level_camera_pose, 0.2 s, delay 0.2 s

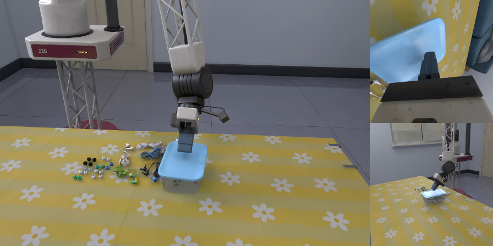R 8 459 677, -11 74 -66, -13 -67 -73, 0. Camera 558, 1 49 87, 100 -2 0
R502615419489574434487433427000

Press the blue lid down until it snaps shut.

R502621419489574434487433427000
